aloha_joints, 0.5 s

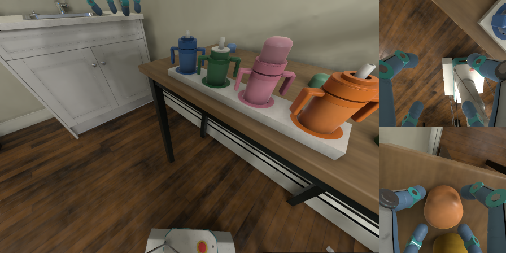R joints 54 79 -68 46 104 -75 -128, 441 -690 836, 1 1 -100, -26 97 1, 59, tips 0 -36 123, 36 0 123, 0 36 123, -36 0 123. L joints 92 41 -73 66 -84 93 -5, 574 190 986, 0 0 -100, 65 -76 0, 77, tips 0 46 122, 45 0 123, 0 -45 123, -45 0 123. Torso joints 407. Base. Camera 158 3 1001, 71 2 -71, 3 -100 0
[1.606, 0.722, -1.282, 1.159, -1.467, 1.630, -0.090, 0.61, 0.000, 0.046, 0.122, 0.045, 0.000, 0.123, 0.000, -0.045, 0.123, -0.045, 0.000, 0.123, 0.951, 1.376, -1.193, 0.802, 1.810, -1.314, -2.235, 0.46, 0.000, -0.036, 0.123, 0.036, 0.000, 0.123, 0.000, 0.036, 0.123, -0.036, 0.000, 0.123, 0.407, 0.000, 0.000, 0.000]

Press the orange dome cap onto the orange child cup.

[1.606, 0.722, -1.282, 1.159, -1.467, 1.630, -0.090, 0.62, 0.000, 0.046, 0.122, 0.046, 0.000, 0.123, 0.000, -0.046, 0.123, -0.046, 0.000, 0.123, 0.936, 1.354, -1.190, 0.782, 1.808, -1.298, -2.241, 0.31, 0.000, -0.024, 0.123, 0.027, 0.000, 0.123, 0.000, 0.027, 0.123, -0.027, 0.000, 0.123, 0.407, 0.000, 0.000, 0.000]
